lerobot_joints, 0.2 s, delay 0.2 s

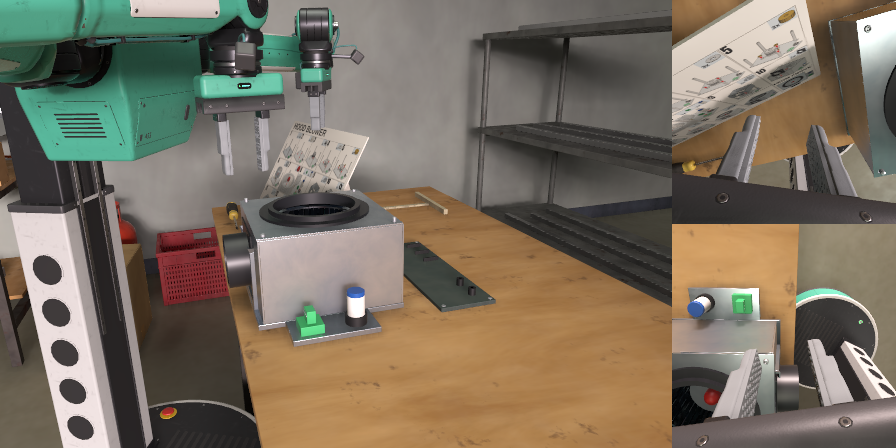R joints 97 67 -90 138 -84 93 125, 384 -266 301, 0 -1 -100, -80 -60 0, 40. L joints 83 57 -75 137 94 -99 -99, 388 216 297, 0 0 -100, 0 -100 0, 40. Torso joints 712. Base. Camera 637 -953 439, -17 94 -30, 98 17 -3
{"right_j1.pos": 96.8, "right_j2.pos": 66.6, "right_j3.pos": -89.8, "right_j4.pos": 138.2, "right_j5.pos": -83.8, "right_j6.pos": 92.5, "right_j7.pos": 124.8, "right_grip.pos": 36, "left_j1.pos": 82.8, "left_j2.pos": 56.6, "left_j3.pos": -75.1, "left_j4.pos": 137.2, "left_j5.pos": 94.0, "left_j6.pos": -99.0, "left_j7.pos": -99.5, "left_grip.pos": 36, "t1.pos": 712.2, "forward.pos": 0.0, "left.pos": 0.0, "turn_left.pos": 0.0}

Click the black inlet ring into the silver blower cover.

{"right_j1.pos": 98.0, "right_j2.pos": 66.5, "right_j3.pos": -90.9, "right_j4.pos": 138.2, "right_j5.pos": -83.4, "right_j6.pos": 92.4, "right_j7.pos": 124.8, "right_grip.pos": 36, "left_j1.pos": 83.4, "left_j2.pos": 58.3, "left_j3.pos": -74.3, "left_j4.pos": 137.7, "left_j5.pos": 95.3, "left_j6.pos": -99.4, "left_j7.pos": -100.7, "left_grip.pos": 36, "t1.pos": 709.9, "forward.pos": 0.0, "left.pos": 0.0, "turn_left.pos": 0.0}
